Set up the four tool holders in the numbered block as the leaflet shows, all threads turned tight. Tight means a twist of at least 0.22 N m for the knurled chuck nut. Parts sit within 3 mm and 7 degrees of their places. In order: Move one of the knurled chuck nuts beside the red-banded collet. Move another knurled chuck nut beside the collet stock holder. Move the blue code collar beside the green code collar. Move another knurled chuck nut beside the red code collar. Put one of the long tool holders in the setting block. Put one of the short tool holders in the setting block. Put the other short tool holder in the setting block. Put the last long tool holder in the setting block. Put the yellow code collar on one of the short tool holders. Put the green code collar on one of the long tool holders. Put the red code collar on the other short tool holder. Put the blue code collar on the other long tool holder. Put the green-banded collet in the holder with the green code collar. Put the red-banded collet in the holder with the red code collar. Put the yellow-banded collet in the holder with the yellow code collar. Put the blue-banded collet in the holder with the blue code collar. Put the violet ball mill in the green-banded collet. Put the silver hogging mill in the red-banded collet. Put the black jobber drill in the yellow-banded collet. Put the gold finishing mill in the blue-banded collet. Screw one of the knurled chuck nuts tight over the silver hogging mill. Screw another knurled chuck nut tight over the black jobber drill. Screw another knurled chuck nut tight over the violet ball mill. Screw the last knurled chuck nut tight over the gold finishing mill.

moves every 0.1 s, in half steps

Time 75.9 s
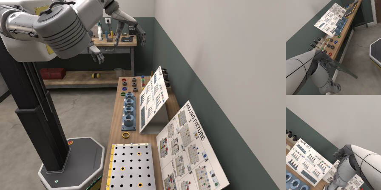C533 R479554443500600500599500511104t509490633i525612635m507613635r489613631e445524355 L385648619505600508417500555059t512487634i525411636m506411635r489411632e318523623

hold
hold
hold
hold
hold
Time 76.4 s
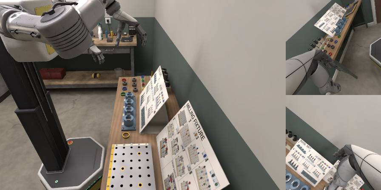C533 R480555445500600500599501511104t509490633i525612635m507613635r489613631e446524356 L386649620504600507417500555059t512487634i525411636m506411635r489411632e319524623

hold
L498496498
L504500503502502500500
R502500502 L509502508504504499500
L512502510507506495500
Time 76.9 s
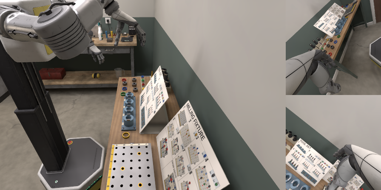C533 R480554444500600500599500511104t509490633i525612635m507613635r489613631e446524356 L386648620505600508417499556059t512487634i525411636m506411635r489411632e319524623

L518500513512510492500
L525500517516514491500
L535498522520518489500e511512504
L544498528524520488500e515518507
L556496530527524484500
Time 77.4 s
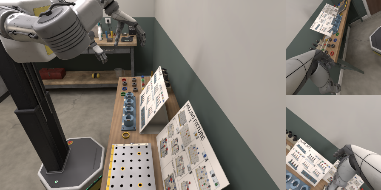C533 R480555444500600500599500511104t509490633i525612635m507613635r489613631e446524356 L394649626514597520424497565059t512487634i525411636m506411635r489411632e321528624

L565492532532528481500
L575488534534530480500
L586478531537532476500e525522508
Re502504500 L599468528541536473500e525528507
L608460521544540471500
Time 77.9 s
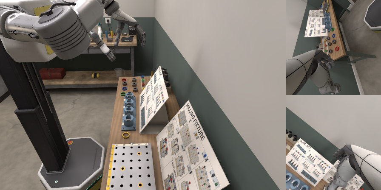C533 R480555444500600500599500511104t509490633i525612635m507613635r489613631e446525356 L418645636542580542445486583059t512487634i525411636m506411635r489411632e327534626

L618448513546542468500
L626438502547544464500
L632424489549548462500
Re504502503 L635414473552550458500e561510511
L636402457554554457500e561512509
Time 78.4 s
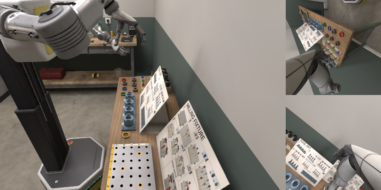C533 R480554444500600500599500511104t509490633i525612635m507613635r489613631e446524356 L454626636581541543473461588059t512487634i525411636m506411635r489411632e338540628

L629392436557556455500
L619386413557560455500
L608384395557562451500e568506504
L594384381559564452500e567504502
L576390367561566452500e569502500
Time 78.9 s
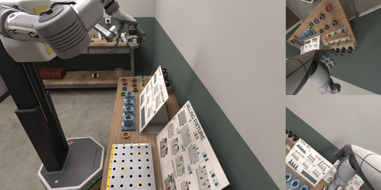C533 R480554444500600500599500511104t509490633i525612635m507613635r489613631e446524356 L483599615600493506491429570059t512487634i525411636m506411635r489411632e353542629

L558398358561566454500e569490500
L538410352563568454500e569482498
L520424353565568455500e574482495
L503442358567568457500e572476493
L489462370568568459500
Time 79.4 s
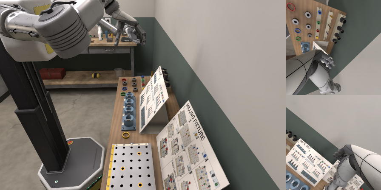C533 R480554444500600500599500511104t509490633i525612635m507613635r489613631e446523356 L493573572570472434482404522059t512487634i525411636m506411635r489411632e370538628

L479480387569566464500
L474494404571564466500
L472508426573560468500
L473520448572558470500
L476526473572554472500e552454483
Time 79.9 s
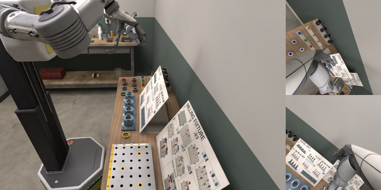C533 R480555444500600500599500511104t509490633i525612635m507613635r489613631e446524356 L485575548518513403452415480059t512487634i525411636m506411635r489411632e384527625

L483528495572550474500e541450485
L489524516571544478500e542450481
L496520532569540480500e536454482
L504514545566534481500e532452481
L510508557564530483500e526454482
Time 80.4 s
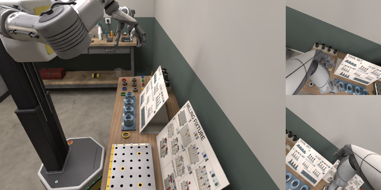C533 R480554444500600500599500511104t509490633i525612635m507613635r489613631e446524356 L482583553493563422427444461059t512487634i525411636m506411635r489411632e392514621

L515496564562526483500e524456482
L519490566559522486500e519456483
L519484566555518487500e519464483
L521476565549514488500e515466484
L520472558543512489500e513468486
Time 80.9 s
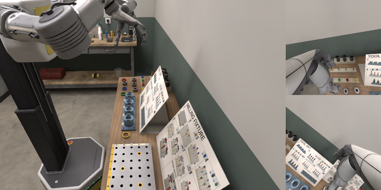C533 R480555444500600500599500511104t509490633i525612635m507613635r489613631e446524356 L488583574493595470412480457059t512487634i525411636m506411635r489411632e395503618

L517472552538510491500e510474488
L514474545532508491500e508478489
L512476537525506494500e508484491
L507478528521504496500e510486492
L505484517515502497500
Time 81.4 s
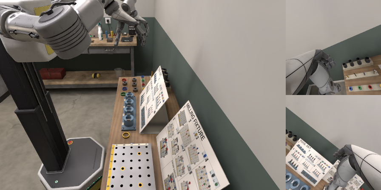C533 R480554444500600500599500511104t509490633i525612635m507613635r489613631e446524356 L493577587499600497408498460059t512487634i525411636m506411635r489411632e395497616

L503490509
hold
hold
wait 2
L496498497
L494498497502500500500
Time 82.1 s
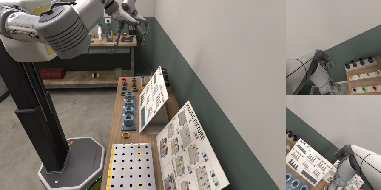C533 R480554444500600500599500511104t509490633i525612635m507613635r489613631e446524356 L493576588500600499408500460059t512487634i525411636m506411635r489411632e395497616

hold
hold
hold
R498502500 L498502500
R498508500e502514502 L498508500e507512497
R496518497e502524502 L498518498e507522497
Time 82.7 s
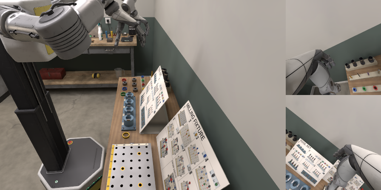C533 R480555444500600500599500511104t509490633i525612635m507613635r489613631e446525356 L493577588500600500408500460059t512487634i525411636m506411635r489411632e395497615

R496528497e502534502 L498528498e507534497
R498538498e502542502 L498538498e506542499
R498548498e502548500 L496546497e506546499
R498552498e500550500 L496550497e509546497
R496550499e500550500 L498548498e509546497
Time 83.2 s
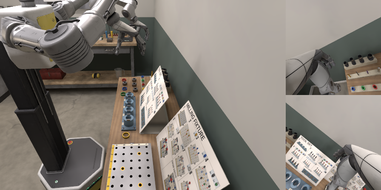C533 R480566444500600500599500511104t509490633i525612635m507613635r489613631e446535356 L493588588499600500408500460059t512487634i525411636m506411635r489411632e396508615

R496544497e502548502 L498544498e507546497
R496540497e502546502 L498540498e504546499
R498540498e502546502 L496540497e504546499
R498542500e502546502 L496542499e504546499
R498544500e502546502 L498542500e506546499
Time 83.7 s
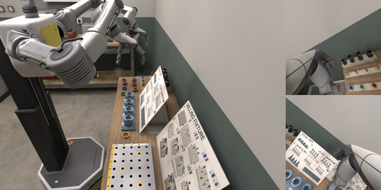C533 R480578444500600500599500511104t509490633i525612635m507613635r489613631e446547356 L493600588500600500408500460059t512487634i525411636m506411635r489411632e396519615

R496542497e502544502 L498538498e507542497
R496542497e502546500 L498540498e507542497
R496540497e502544502 L496540497e504544499
R498536500e502542502 L498536498e504544499
R498540500e502544502 L498540500e506544499
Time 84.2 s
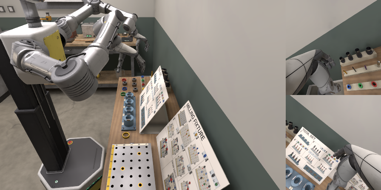C533 R480589444500600500599500511104t509490633i525612635m507613635r489613631e446558356 L493611588500600500408500460059t512487634i525411636m506411635r489411632e396530615

R498538498e502542502 L498538500e507540497
R498538498e502542502 L498536498e505540497
R498540498e502546502 L498538498e504546499
R496542497e502546502 L496542497e504546499
R496544499e502546502 L496544499e504546499
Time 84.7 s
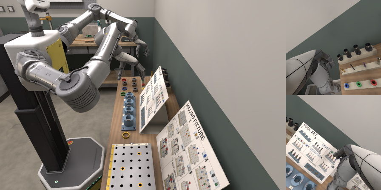C533 R480600443500600500599500511104t509490633i525612635m507613635r489613631e446569356 L493622588500600500408500460059t512487634i525411636m506411635r489411632e396541615

R498544500e502548502 L498544498e506546499
R498540500e502544502 L498538500e506544499
R498534498e502540502 L498534498e504540499
R496528497e502536502 L498528498e502538498
R498520498e502530502 L496520497e502530498
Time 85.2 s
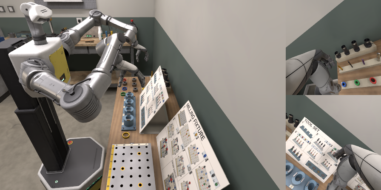C533 R480611444500600500599500511104t509490633i525612635m507613635r489613631e446580356 L493632588500600500408500460059t512487634i525411636m506411635r489411632e396552615

R498510500 L498508500e502516498
hold
hold
hold
R498500498
Lt500499500m500501500r500501500
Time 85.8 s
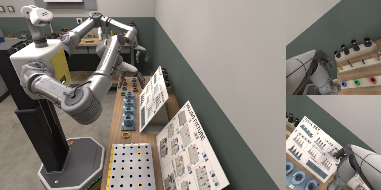C533 R480612444500600500599500511104t509490633i525612635m507613635r489613631e446582356 L493633588500600500408500460059t512487634i525411636m506411635r489411632e395554615

R494496479500502500500 L514498499500496498500t501496500i500504500m500504500r500504500
R488492451500506500500 L541496499500490498500t500495500i499502500m500501500
R486488420500512500500 L568496496501482496500t500500499i500500499r500501500
R483488400500516500500 L587498491503476494500t500500499i500501500m500501500r500501500
R481488389500518500500 L598500487505472495500t500493499i500506499m500504499
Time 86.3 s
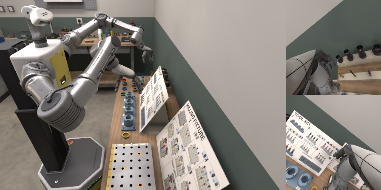C533 R477610429500600500600500503104t509490633i525612635m507613635r489613631e435579345 L506633588501600500413501450055t513484634i525413635m506413635r489414632e407555610

R479488387500518500500 L602504486505472495500t500499500i500502500m500502500
R479488389500518500500 L600510483505472493500e601522422
R481488391500516502500 L598514485505472493500e599528414
R481488391500516502500 L596520485505472493500
R481488389500518500500 L590528484505472495500
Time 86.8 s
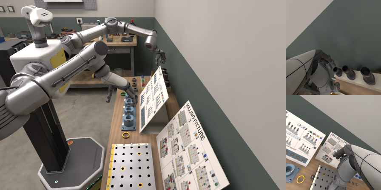C533 R472607398500600500599501487104t509490633i525612635m507613635r489613631e404569328 L535638584504600505430506428051t513483634i525415635m506415635r489415632e432562590

R481490391500518500500 L570534486505476495500
R479492391498518500500 L544536492505484495500
R479492391498518500500 L521526498503492494500
R478490393500518500500
R481492391500518500500e420438528
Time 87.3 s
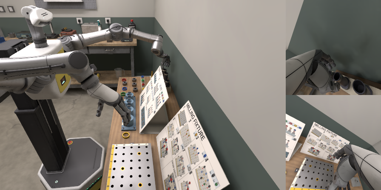C533 R467605369499600500596501471104t509490633i525612635m507613635r489613631e371544330 L544644582506600507438509422051t513483634i525415635m506415635r489415632e442571577

R483496389500518498500e439460524
R483500389498518498500e452474518
R481504389498518500500
R482508393500518500500
R482512397500518500500
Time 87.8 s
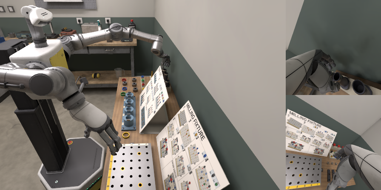C533 R463607340500600501590501456104t509490633i525612635m507613635r489613631e357536336 L544644582506600507438510422051t513483634i525415635m506415635r489415632e442571577

R484518418498514500500
R489524445498510500500
R495518473498506500500
R497508491
hold
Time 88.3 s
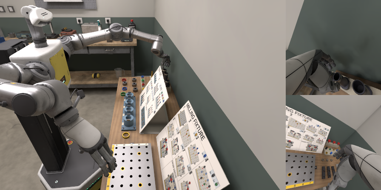C533 R462611329500600500587500450104t509490633i525612635m507613635r489613631e355536336 L544644582506600507438510422051t513483634i525415635m506415635r489415632e442571577

hold
hold
hold
L497498504
R495496505 L499498506
hold
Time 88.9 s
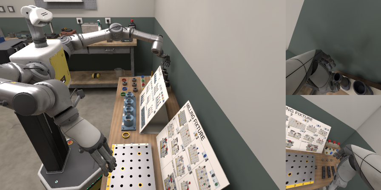C533 R461611329500600500587500450104t509490633i525612635m507613635r489613631e355536336 L544644582506600507438510422051t513483634i525415635m506415635r489415632e442571577

hold
R498496502
hold
L496506501t500498500i500502500m500503500r500503500
R498498502 L493524503t501495501i500506500m500506500r500507500
L491542505t501492501i500509500m500509500r500509499
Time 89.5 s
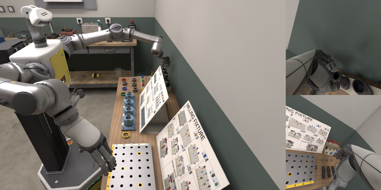C533 R461611329500600500587500450104t509490633i525612635m507613635r489613631e355536336 L544646582506600507438510422047t513481634i525418635m506418635r489418632e442572577

L493548503t502490500i500511500m500510500r500511499
L496542501t502489500i500511500m500511500r500511500
L498526502t502489500i500511500m500511500r500510500
L498512502500498500500t501492500i500501500m500502500r500504500
Lt500491497i499505498m500502498r500502500
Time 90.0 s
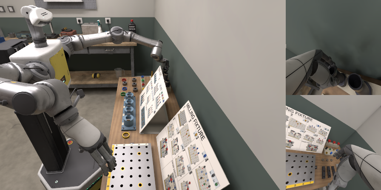C533 R461611329500600500587500450104t509490633i525612635m507613635r489613631e355536336 L543654583506600507439510422025t515471635i526429636m506430636r489433631e443577577

Lt502477491i498513495m500505496r500501500
Lt504466485i497521492m500511495
Lt504466485i497521492
Lt504465485i497522492m500512496r500502500
Lt504466486
Lt503466486
Lt503466486
L498492502t503466485
L498466502t503466485
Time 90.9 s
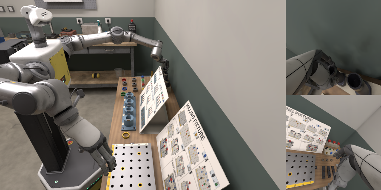C533 R461611329500600500587500450104t509490633i525612635m507613635r489613631e355536336 L543655582506600508439510421023t515468634i525430635m506430635r489436631e444577576

L498436502t503466486
L494412499t503466486
L485406491t503466486
L468424472t503466486
L453442455t503466486
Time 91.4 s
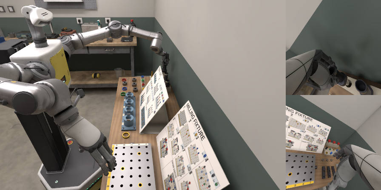C533 R461611330500600500587500450104t509490633i525612635m507613635r489613631e355536336 L541637580506600508439510421022t516468634i525429635m506430635r489436631e440565579

L436462436t503466486
L426472424t503466486
L419480419t503466486
L419484417t503466486
L419488419t503466486
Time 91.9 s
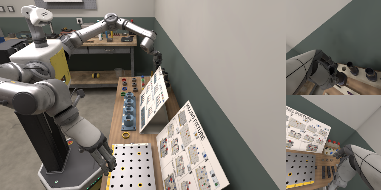C533 R461611329500600500587500450104t509490633i525612635m507613635r489613631e355536336 L523631561507599508439510422022t516468634i525429635m506430635r489436631e434553582

L419490417t503466486
L419490417t503466486
L419492417t502466486e505474472
L419492417t502466486e508476467
L419492417t502466486e513480464
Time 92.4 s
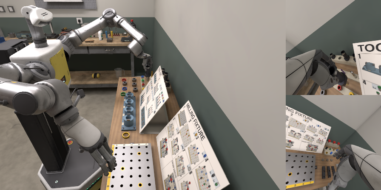C533 R461611329500600500587500450104t509490633i525612635m507613635r489613631e355536336 L502630540507599508439510422022t516468634i525429635m506430635r489436631e434545578

L419494419t502466486e515486460
L419496417t502466486e518488454
L421498417t502466486e522490447
L421500417t502466486e525492441
L423504419t502466486e525496437
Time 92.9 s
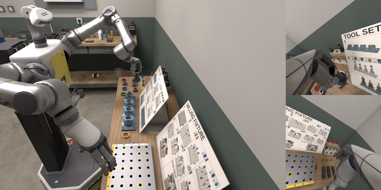C533 R461611329500600500587500450104t509490633i525612635m507613635r489613631e355536336 L482630519507599508439510422022t516468634i525429635m506430635r489436631e438542566

L430510427t502466486e525504437
L446518448t502466486e524512447
L467522468t502466486e518516465
L484512487t502466486e509508481
Lt502466486
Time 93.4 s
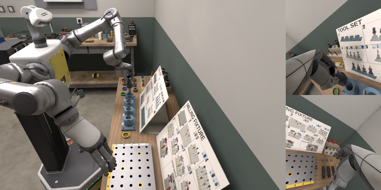C533 R461611329500600500587500450104t509490633i525612635m507613635r489613631e355536336 L470635506506599508439510422022t516468634i525429635m506430635r489436631e442543555

Lt502466486
Lt502467486
L496500501t502467486
L493516503500502500500t501467486
L491536503500504500500t501467486
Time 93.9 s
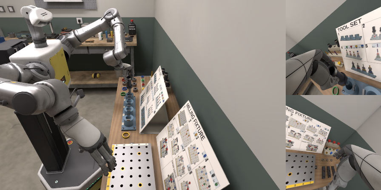C533 R461611329500600500587500450104t509490633i525612635m507613635r489613631e355536336 L470637507506600508439510422022t516468634i525429635m506430635r489436631e443544555

L491552503t501467486
L494556501t501467486
L496548501t501467486
L498534502t501467486
L498520502t501467486
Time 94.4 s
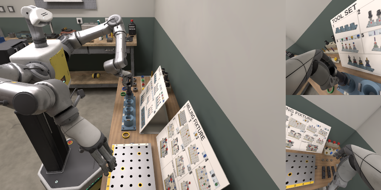C533 R461611329500600500587500450104t509490633i525612635m507613635r489613631e355536336 L469651507506600508437510423022t516468634i525429635m506430635r489436631e447554552

L498506502t501467486
L498498502t501467486
Lt501467486
Lt501467486
Lt501467486
L495502503t500478492i499515495m500508497
Lt500495498i500504499m500502499
L496500501500498500500t500501500i499500500m500499500
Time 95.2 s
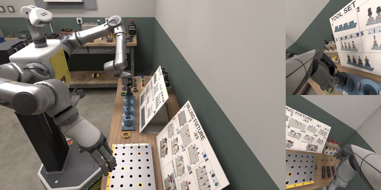C533 R461611329500600500587500450104t509490633i525612635m507613635r489613631e355536336 L470652507506600507438510423023t516468633i526429635m506429635r489436631e448555552

Li499499500r500499500
Lt500501500r500498500
L497498504i500499500m500499500r500498500
L497488504t500503500i500497500m500497500r500496500
L498462502t499508500i500493499m500493499r500490500
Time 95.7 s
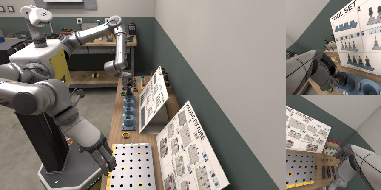C533 R461611329500600500587500450104t509490633i525612635m507613635r489613631e355536336 L469652507506600508438509422028t515471633i525426636m506427636r489434631e448554552

L499438504t498510501i500491500m500491500r500485500
L506418511t498510500i500490500m500490500r500485500
L514414525t499506500i500495500m500494500r500490500
L530428546500502500500
L545452565
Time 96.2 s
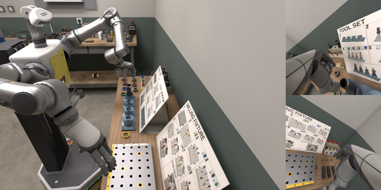C533 R461611329500600500587500450104t509490633i525612635m507613635r489613631e355536336 L473633511506600508438510422051t513483634i525415635m506415635r489415631e440542561

L557476581500502500500
L564492588
L565506591498502500500e476512557
L565512591
L565516593500504498500
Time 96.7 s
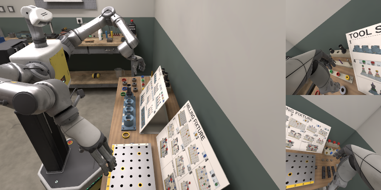C533 R461611329500600500587500450104t509490633i525612635m507613635r489613631e355536336 L490631533505600506436508423052t513483634i525415635m506415635r489415631e433543578

L563518590
L563520590500502498500
L565522591
L565522591500502498500
L566524589
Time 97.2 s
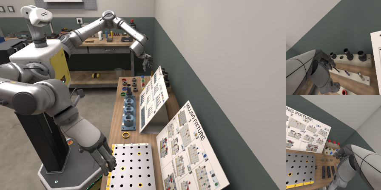C533 R461611329500600500587500450104t509490633i525612635m507613635r489613631e355536336 L508637557505600507435508425052t513483634i525415635m506415635r489415631e430551587

L564522588498502498500
L564522588498502498500
L565520591500502498500
L566522589500504498500
L566522587
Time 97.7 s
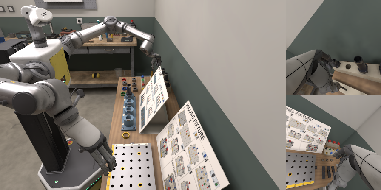C533 R461611329500600500587500450104t509490633i525612635m507613635r489613631e355536336 L525643580504600506433507426052t513483634i525415635m506415635r489415631e431561591

L566522589
L562522584501502496500
L557526577
L541530556500502498500
L525528533
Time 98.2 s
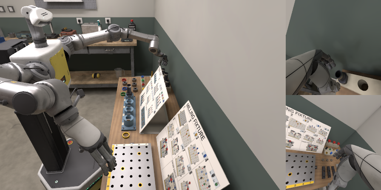C533 R461611330500600500587500450104t509490633i525612635m507613635r489613631e355536336 L541649600504600506432507427052t513483634i525415635m506415635r489415631e437576587

L510516512
hold
hold
hold
L498500502
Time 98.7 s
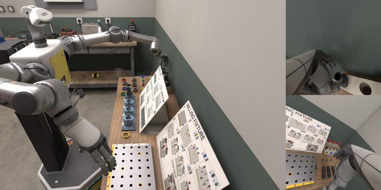C533 R461611329500600500587500450104t509490633i525612635m507613635r489613631e355536336 L542651602505600506432508427052t513483634i525415635m506415635r489415631e438578586

Lt500499500r500501500
L498514502t501495500i500504500m500504500r500504500
L496532501t501492500i500508500m500507500r500508500
L496544501t502490500i500510500m500510500r500510500
L496542499t502490500i500511500m500511500r500511500
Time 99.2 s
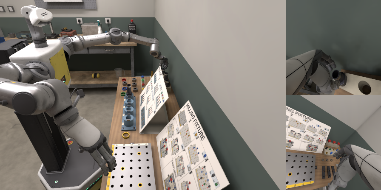C533 R461611329500600500587500450104t509490633i525612635m507613635r489613631e355536336 L542657602505600506432508427037t514476634i525423635m506422635r489422631e439582585

L496532499t501491500i500511500m500511500r500511500
L498516502t501492500i500507500m500507500r500505500
Lt499504500i499499500m500501500r500505500
L496502499t501491498i499505498m500501499
Lt502476492i498514495m500506497
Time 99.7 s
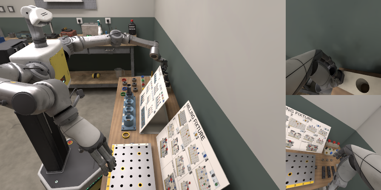C533 R461611329500600500587500450104t509490633i525612635m507613635r489613631e355536336 L542662602505600506432508427026t515471634i525429636m506430635r489434631e439584584

Lt504464486i498521493m500510496
Lt504465486i497521493m500510496
Lt504465486i497523492m500511496r500502500
Lt504466486m499512496
Lt504466486
Lt504466486
L498480502t504466486
